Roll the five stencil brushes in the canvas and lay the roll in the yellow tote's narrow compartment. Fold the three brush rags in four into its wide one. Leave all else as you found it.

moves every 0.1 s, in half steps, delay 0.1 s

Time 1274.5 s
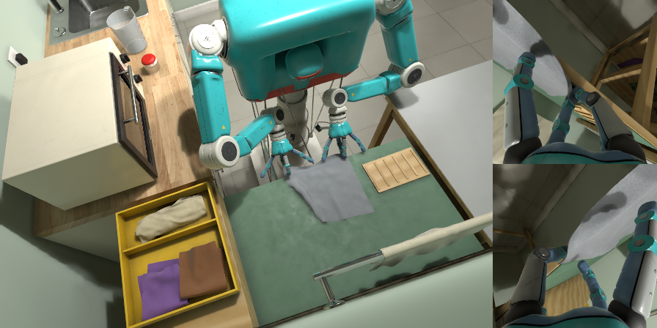C561 R504751374519568429518426435016t500484623i596500608m500513624r404500608e455684360 L557750388513572432487570570000t500506626i575500622m500494628r424500622e618716450

R498500506502500501500t500505500m500494499
R499500504504500501500t500505500m500494500
R499502504t500505500m500495500
Rt500505500m500495500
Rt500505500m500493502
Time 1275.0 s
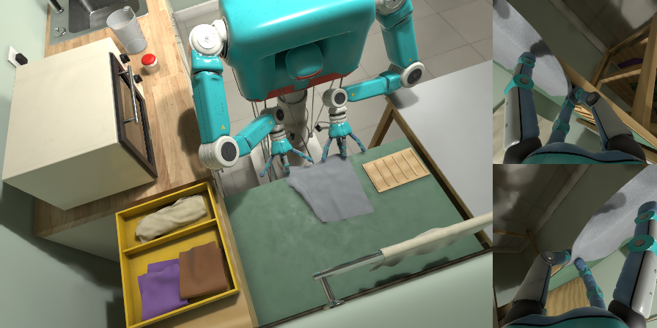C561 R504752375519569430518428433002t500491623i596500608m500506624r404500608e454685360 L557750388513572432487570570000t500506626i575500622m500494628r424500622e618716450

Rt500505500m500493502
Rt500506500m500492500
Rt500507499
Rt500505498m500493497
Rt500512493i498500502m500481491r501500501
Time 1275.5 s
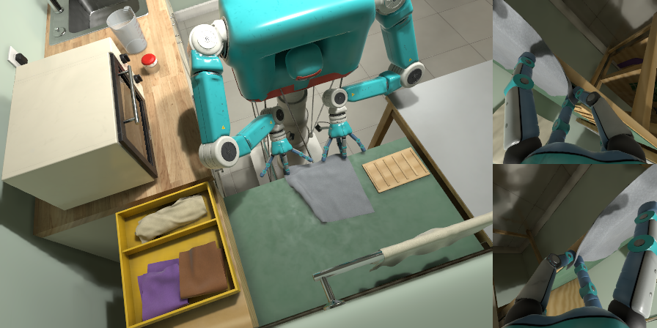C561 R504752375519569430518428433000t500492626i596500608m500506628r404500608e454685360 L557750388513572432487570570000t500506626i575500622m500494628r424500622e618716450

Rt500519488i496500504m500470482r504500503
Rt500524484i495500504m500464475r507500506
Ri495500504
Ri495500504r505500504
Ri495500504r505500504
